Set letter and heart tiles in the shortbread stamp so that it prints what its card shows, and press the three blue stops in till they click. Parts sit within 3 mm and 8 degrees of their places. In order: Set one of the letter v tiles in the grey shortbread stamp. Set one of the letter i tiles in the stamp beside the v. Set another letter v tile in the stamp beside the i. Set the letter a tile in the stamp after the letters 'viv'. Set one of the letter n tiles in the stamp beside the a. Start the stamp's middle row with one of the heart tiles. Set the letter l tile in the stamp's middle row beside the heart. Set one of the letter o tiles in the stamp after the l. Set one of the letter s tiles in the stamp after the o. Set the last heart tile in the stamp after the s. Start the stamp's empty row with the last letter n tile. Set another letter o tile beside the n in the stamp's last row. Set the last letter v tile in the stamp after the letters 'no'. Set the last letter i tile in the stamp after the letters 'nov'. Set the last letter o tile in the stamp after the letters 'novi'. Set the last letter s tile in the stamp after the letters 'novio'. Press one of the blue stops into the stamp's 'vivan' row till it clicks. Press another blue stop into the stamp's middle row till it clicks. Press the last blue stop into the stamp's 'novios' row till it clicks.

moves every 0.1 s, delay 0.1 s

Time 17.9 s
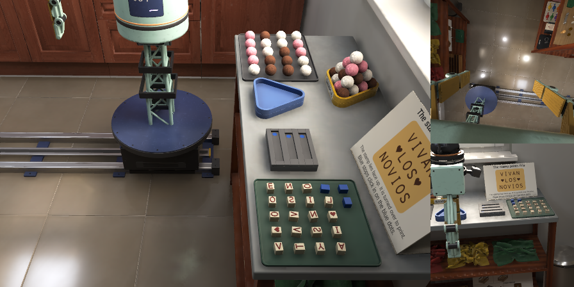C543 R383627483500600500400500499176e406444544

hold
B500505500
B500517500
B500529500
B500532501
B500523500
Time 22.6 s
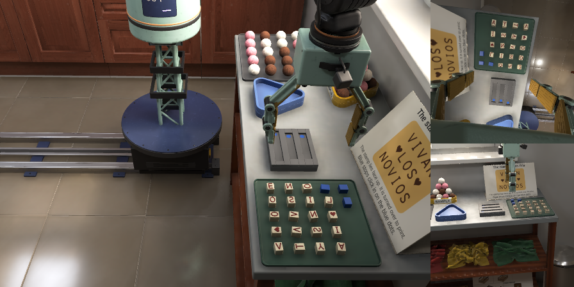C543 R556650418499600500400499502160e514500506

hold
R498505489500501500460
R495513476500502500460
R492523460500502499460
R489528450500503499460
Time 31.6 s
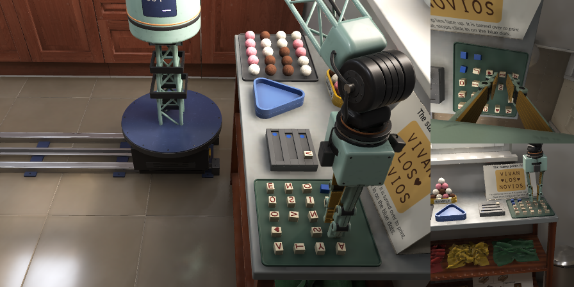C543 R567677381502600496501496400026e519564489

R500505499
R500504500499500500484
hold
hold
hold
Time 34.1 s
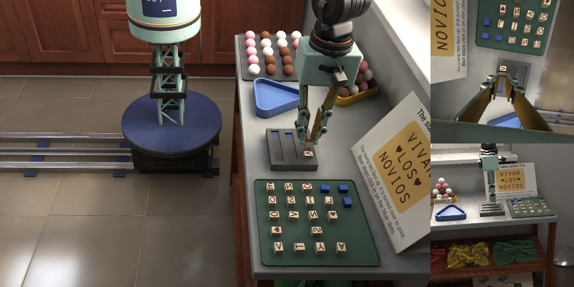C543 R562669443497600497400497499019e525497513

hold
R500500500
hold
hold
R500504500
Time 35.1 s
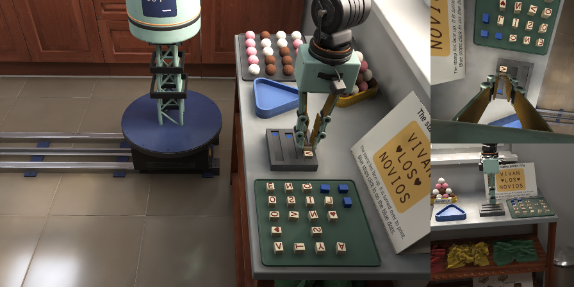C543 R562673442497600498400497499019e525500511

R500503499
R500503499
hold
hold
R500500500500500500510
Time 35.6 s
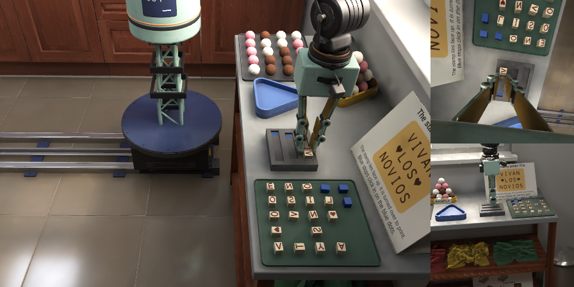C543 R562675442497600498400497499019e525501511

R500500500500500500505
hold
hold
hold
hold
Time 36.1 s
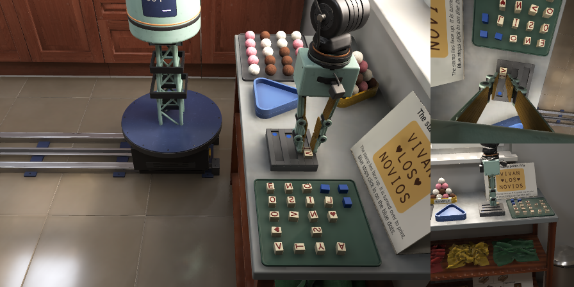C543 R562675442497600498400497499024e525501511

hold
R500495500
R500489499
R497485491500495500500
R493485481500488500508
R488489467501478500500
R484492456501471500500
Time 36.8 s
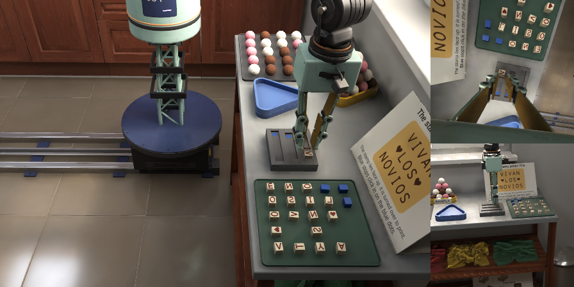C543 R560668436498600497401497486026e521500509

R481497448500467500500
R480500446500465500500
R480501446499465500500
R480502446498466500500
R480501447498466499500
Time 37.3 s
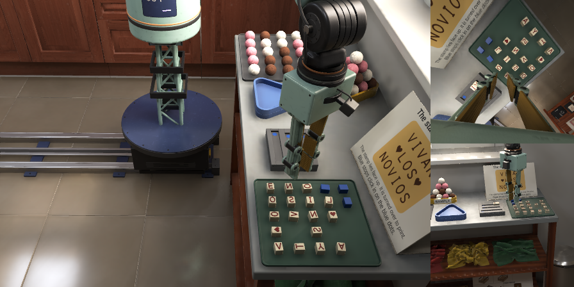C543 R550667408499600499429498430032e511516497

R480502446498465499500
R480505446497465500500
R482506450497468500500
R485508456497473500500
R487511461497477500500
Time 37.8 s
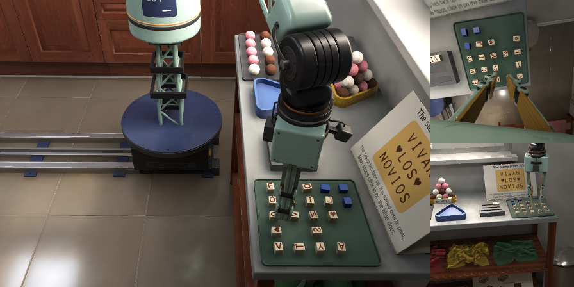C543 R539668381500600499484499401032e503543485

R490512470497482500500
R494513480497488500500
R498511490497494499500
R500507496
hold
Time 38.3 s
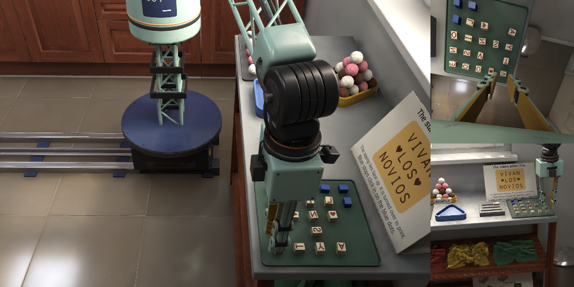C543 R535673370501600497508497400032e500560482

hold
hold
hold
R501506499500500501494
R500510499500499501500
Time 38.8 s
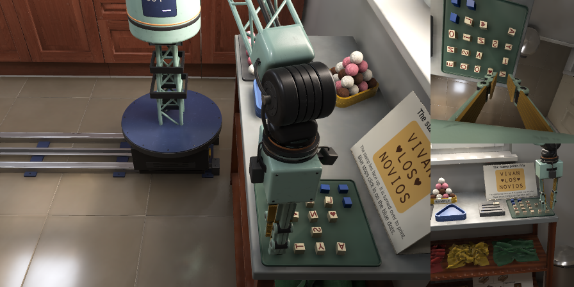C543 R535673370501600496508496400032e500560482

R500513500
R500509500
R501506499
R500504500500500500484
hold
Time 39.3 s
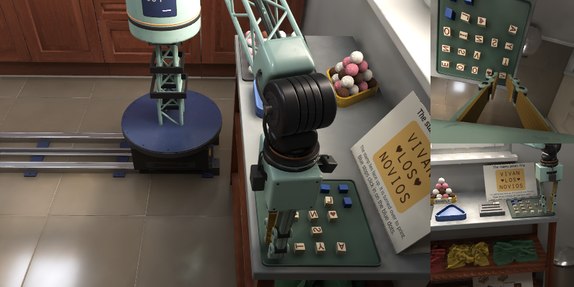C543 R535678370501600496509496400023e501564482

hold
hold
R500498499
R500490499
R501481502500501500500
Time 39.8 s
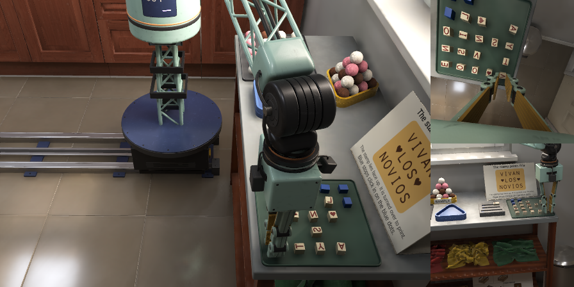C543 R535678370501600496509496400019e500563482

R504475511501506500500
R507476521501512500500
R510482532501519500500
R513487539501524500500
R516492545502527500500
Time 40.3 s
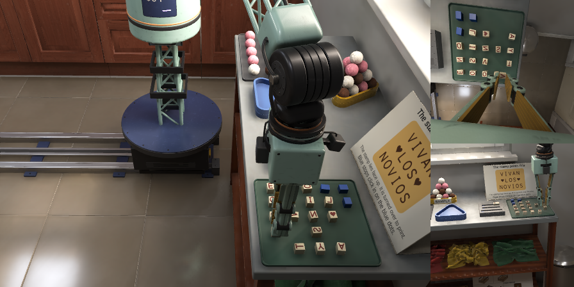C543 R539667380501600495486496401019e504533488

R518496551503530500500
R519498556503533500500
R520499558503535500500
R520499557503535500500
R520500556504534500500
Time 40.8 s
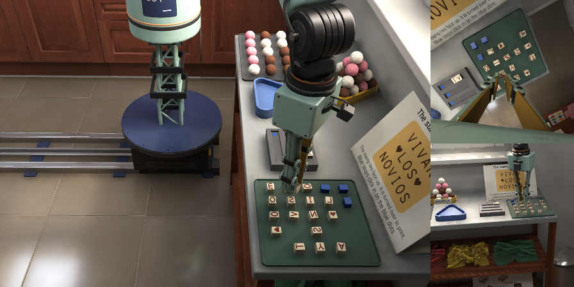C543 R549666409500600495432496427019e512508500

R520501557504534500500
R520502556503534500500
R519503554503533500500
R517505547503529500500
R512506535503522500500
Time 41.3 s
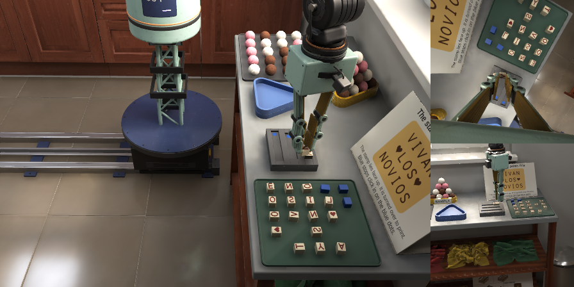C543 R559667439499600497402498481019e522495512

R508506521502513500500
R503504508502506500500
R501503501
hold
hold
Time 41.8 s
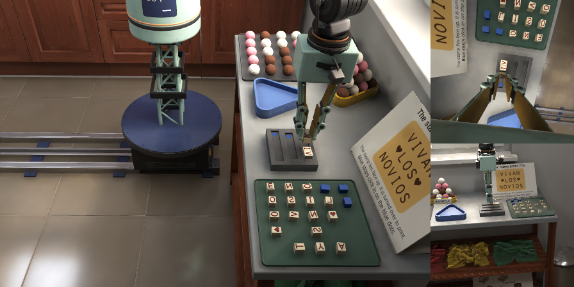C543 R562669446498600499400498499019e524495514

hold
hold
R500505499
R501509499
R501511499
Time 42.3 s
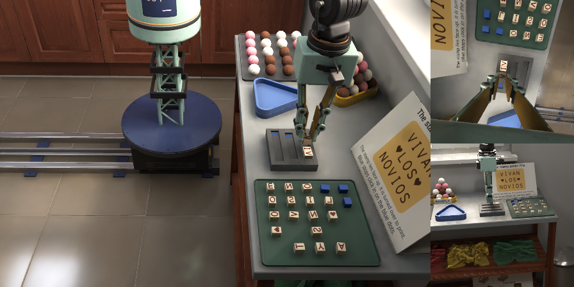C543 R562671446498600499400498499019e525497513

R500508500
R500506499
R500505498
R500504498
R500503498
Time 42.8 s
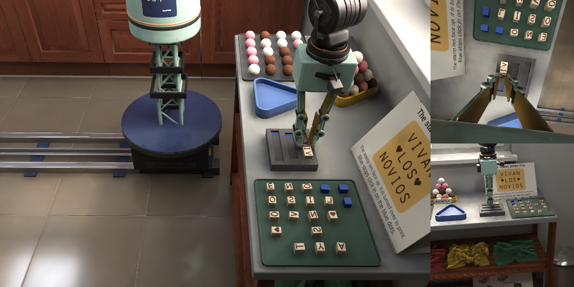C543 R562674446498600499400498499019e525499512

hold
hold
R500501500500500500510
R500501500500500500505
hold
hold
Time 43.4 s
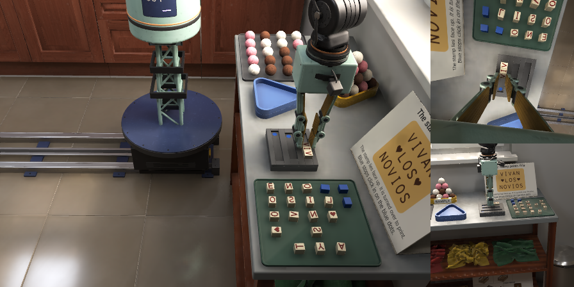C543 R562675445498600499400498499028e525500511

hold
hold
R500499500
R500494500
R501488498500501500500
R502484490499506500500
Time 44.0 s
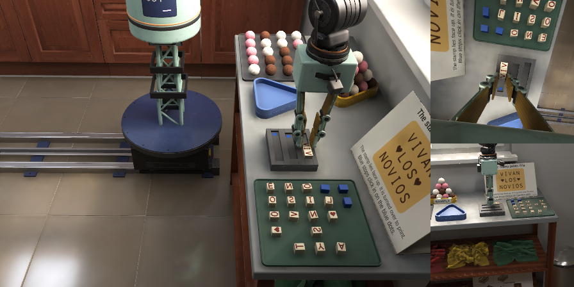C543 R562672445498600499400498499024e525498512

R502486480499513499508
R504490466498523498500
R506494452497531497500
R508497443497537496500
R509499437496541495500
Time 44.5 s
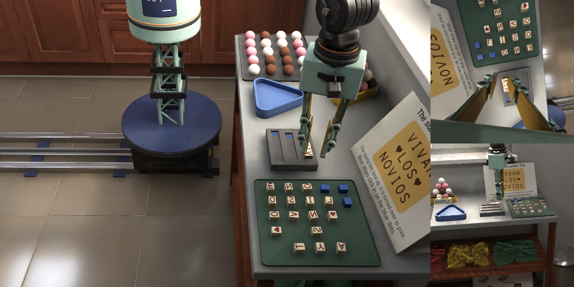C543 R565667425501600496410502544032e522505507

R509501434495543495500
R509502433495542494500
R509503434494541493500
R508504436494541492500
R508507444495536492500
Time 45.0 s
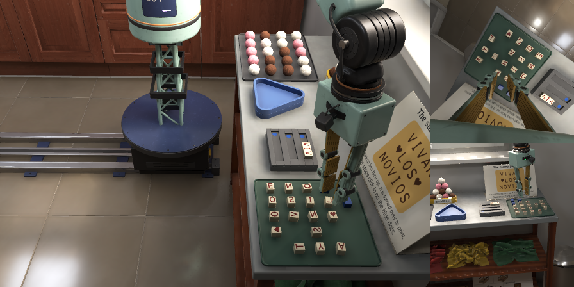C543 R569667390504599490469510595032e520532495

R507510451495530493500
R506511461495523494500
R505512471496517496500
R503512483496510497500
R502510492
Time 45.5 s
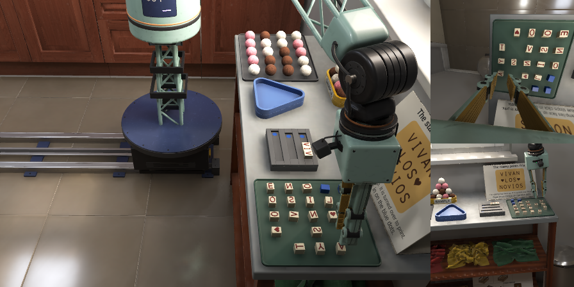C543 R571672373506599486510514599032e518560489

R501504497
hold
hold
hold
hold
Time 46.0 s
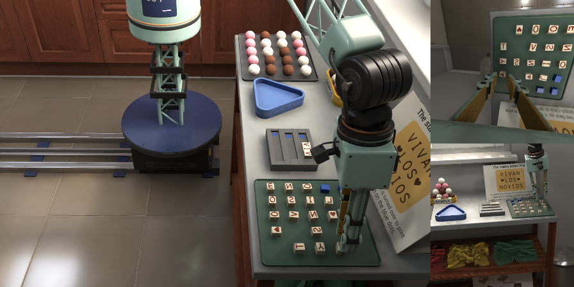C543 R571673372507598483510516598032e518557489

R501502500500500500494
R501506499
R501510498
R501511497
R501510498
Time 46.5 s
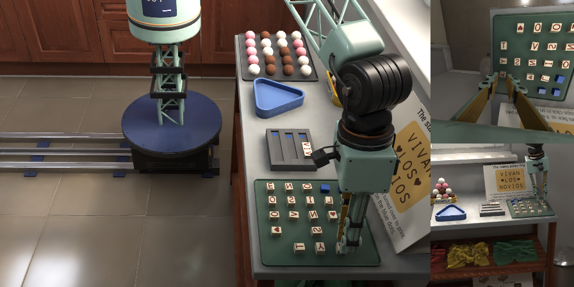C543 R572676371507598483510516598026e519563489

R501507499
R500503500500500500484
R500500500
hold
hold
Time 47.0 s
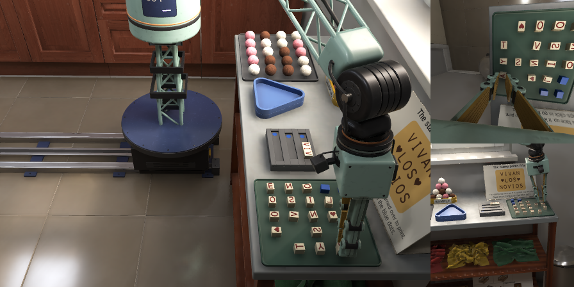C543 R572678371507598484510516598019e519565489

R500499500
R500491500
R500481501500499500500
R499474510501494501500
R497475522501487502500
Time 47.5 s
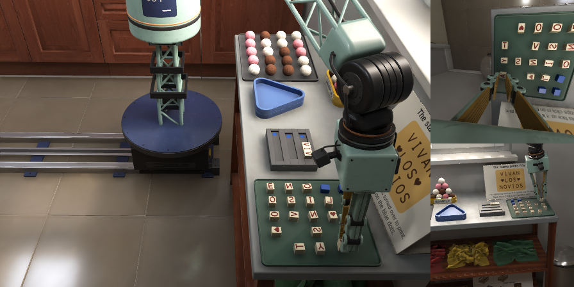C543 R572672372508598484506516599019e519556490

R495481534502480503500
R493486544503475504500
R493493552505470504500
R492496560506464505500
R491498562506462504500
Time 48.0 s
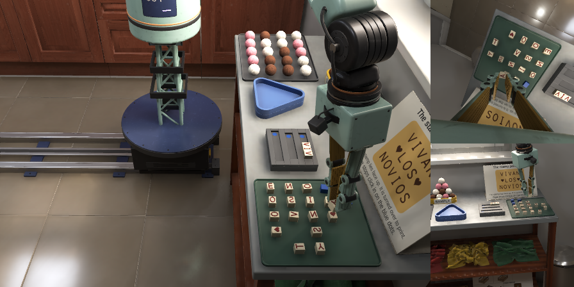C543 R569666397509599489456514589019e518521498

R491500562506462504500
R492500562507462503500
R493501562507462502500
R492502561506463501500
R492503558506464500500
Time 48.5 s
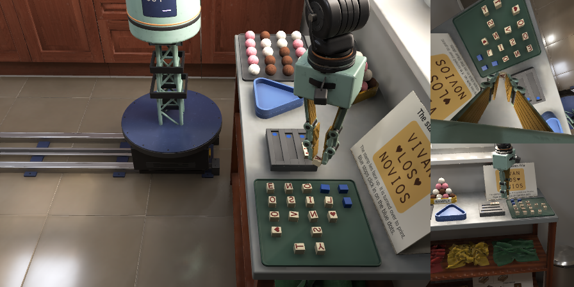C543 R564666430509600499408509539019e518500507

R493504554506467500500
R495506541505474500500
R497506527504482500500
R499506513504491500500
R500505504503497500500
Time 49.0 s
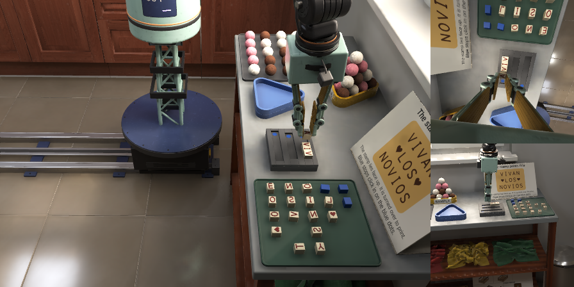C543 R562668450509599508400509499019e519494511

hold
hold
hold
hold
R501505500
R501509500
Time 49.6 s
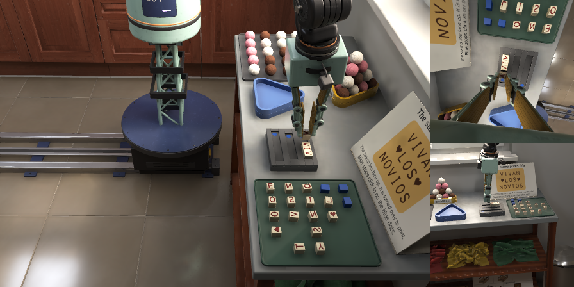C543 R562669450509599509400509499019e519496510

R500511499
R499509500
R500507499
R500505498
R500503498
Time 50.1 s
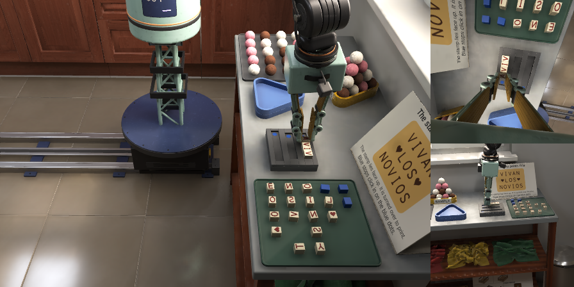C543 R562674449509599509400509499019e519499509

R500502499
hold
hold
R500500500
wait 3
R500500500500500500510
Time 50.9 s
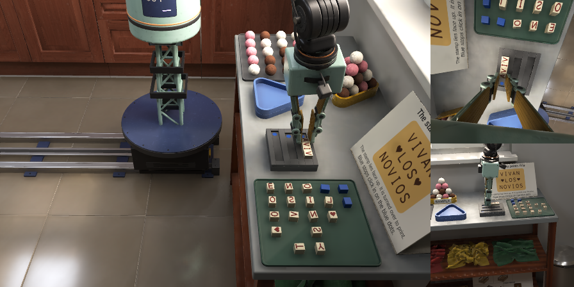C543 R562674449509599509400509499019e519499508

R500500500500500500504
hold
hold
R500498500
R500493500
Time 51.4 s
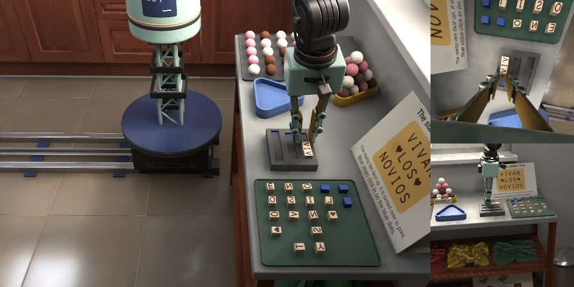C543 R562674449509599509400509499023e519499508

R500489497500502500500
R498486492500509501500
R495488484501518503509
R493490475501528504500
R491494469501535505500
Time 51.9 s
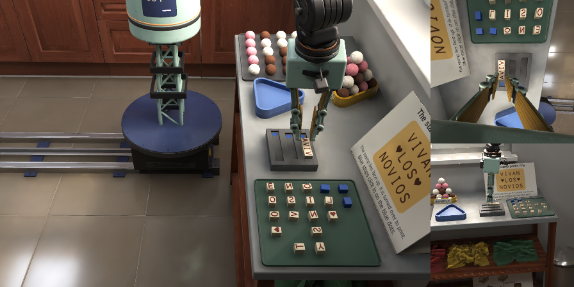C543 R560667442507599508403505525027e517497508

R490498467500538505500
R490500466499539505500
R490501466498539504500
R490503466498538504500
R490504467497537504500
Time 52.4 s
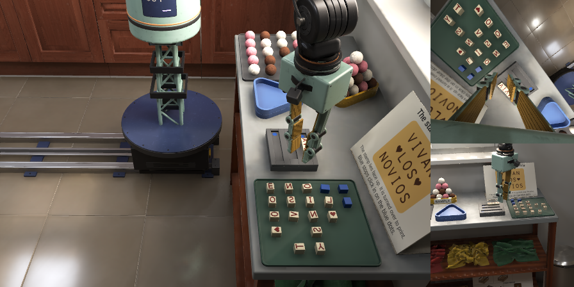C543 R554667425503600505444498583032e514506502

R491507467497537503500
R492509472497533503500
R494511479497523502500
R497512488497514501500
R498509495
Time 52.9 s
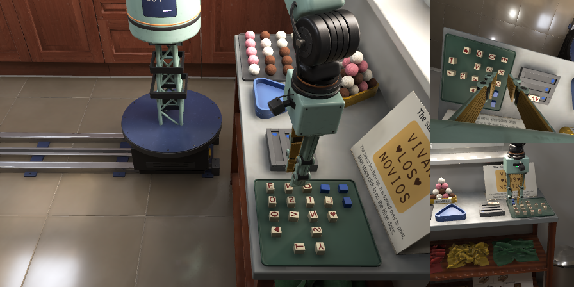C543 R550672412500600502493498600032e513517497

R500506499
R501502501
R500500501499500500500
R500500500
R500500500
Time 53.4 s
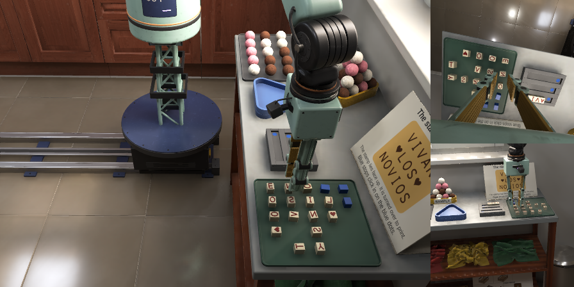C543 R550673411500600500494500600032e513517497

R500503500500500500494
R500508500
R500511500
R500511500
R500507500
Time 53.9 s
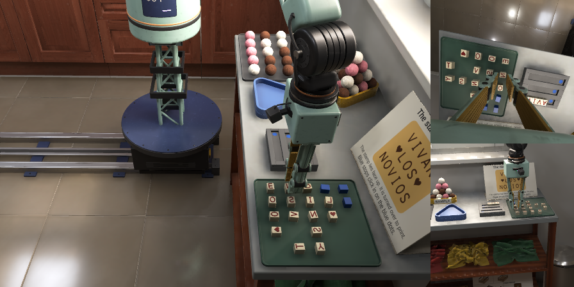C543 R550677411500600500494500600026e513520496

R500504500
R500502500500500500484
hold
R500501500
hold
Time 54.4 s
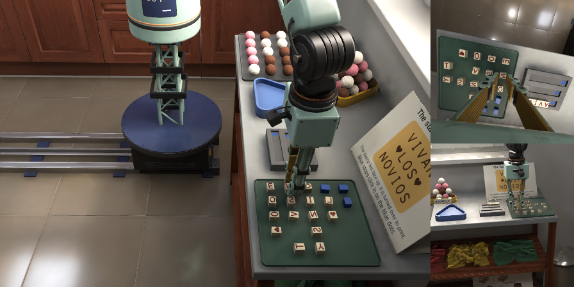C543 R550678411500600500494500600019e513520496

hold
hold
R500497500
R500488500
R501479503500498500500
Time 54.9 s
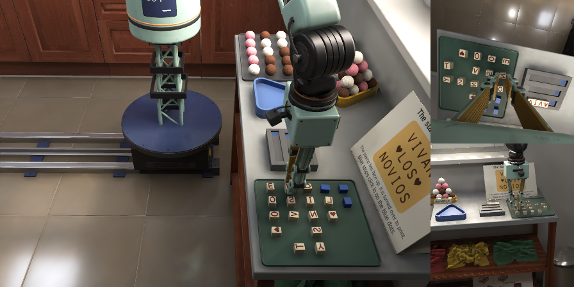C543 R550677411500600500494500600019e513519496

R503474510500491500500
R505477518500482500500
R508483528501472501500
R510490536501464501500
R511495541501459501500
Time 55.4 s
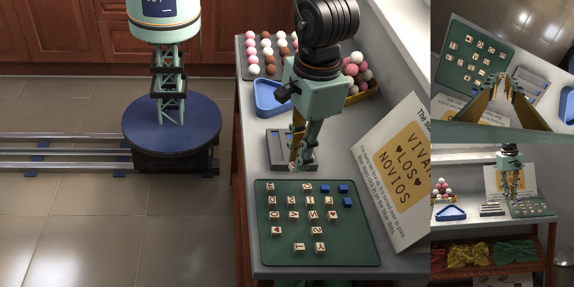C543 R554666423500600499455501589019e515504504

R511498543501457501500
R511501544502456501500
R511502543502457501500
R510503540502460501500
R510503536502464501500
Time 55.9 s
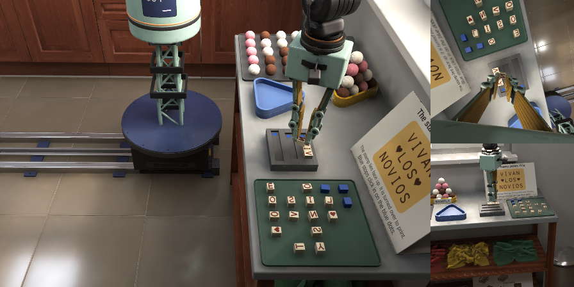C543 R560667446500600498404501529019e522492514

R507505527502472500500
R505506517502482500500
R502504508502491500500
R501503503
R500502500
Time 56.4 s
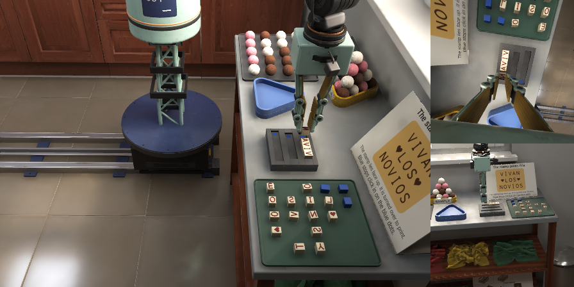C543 R562669454500600500400500498019e525491517

hold
hold
hold
R500504500
R500509500
R500510500
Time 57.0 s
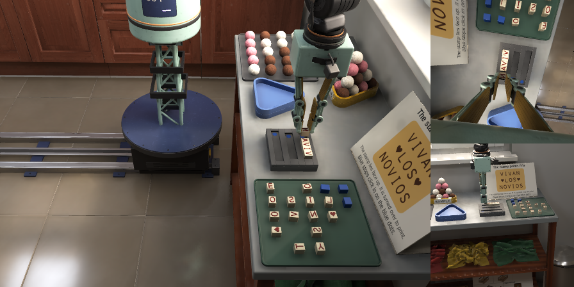C543 R562671454500600500400500499019e525493516

R500509500
R500506499
R500505498
R500503498
R500502498
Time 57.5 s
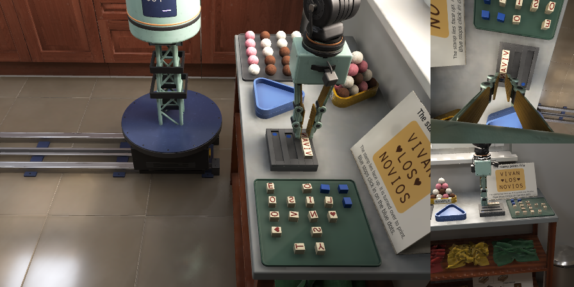C543 R562674454500600500400500499019e526495514

hold
R500501500
hold
hold
R500501500500500500510
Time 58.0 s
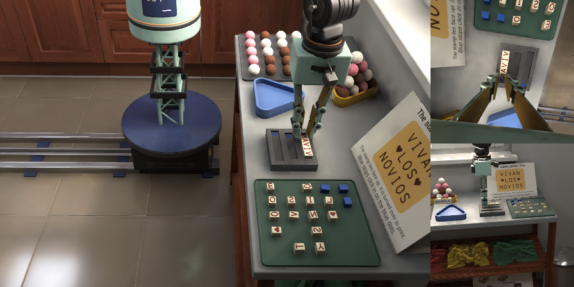C543 R562674453500600500400500499019e526495514

R500501500500500500505
hold
hold
R500496500
R500491500
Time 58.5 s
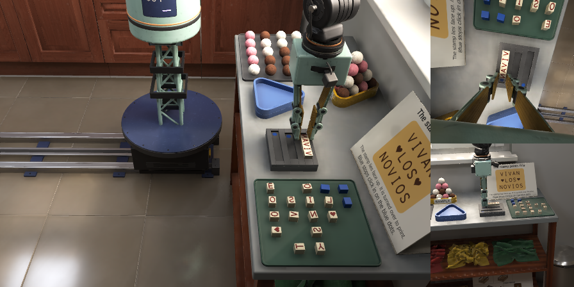C543 R562674453500600500400500499024e526495514

R498486495
R496485486
R491488473501500500508
R486492460
R482495448
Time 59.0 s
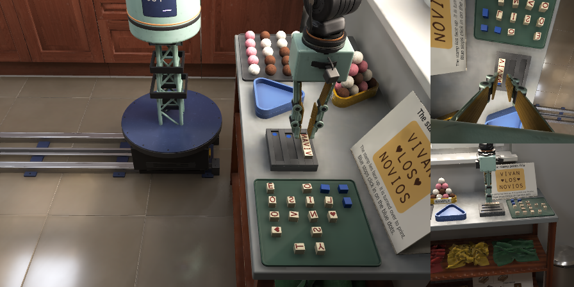C543 R558667443500600500400500499030e521495512

R480498441
R479501438
R478502436498501500500
R478502436
R478503436
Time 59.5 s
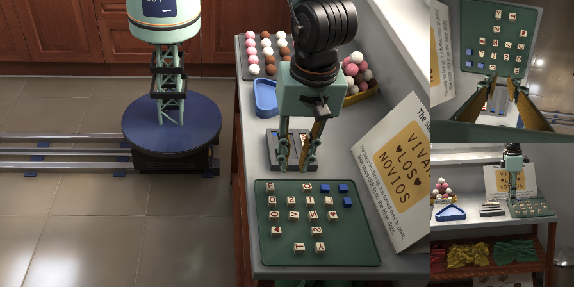C543 R547667410500600502400500499032e510514497

R479506439
R482509446
R486511457
R491513470
R495512482
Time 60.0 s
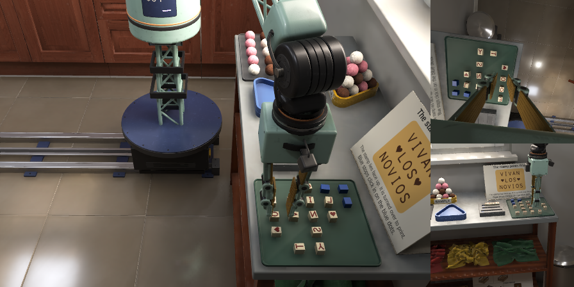C543 R538671385500600502400500500032e503541486

R499510492
R501506498
hold
hold
hold
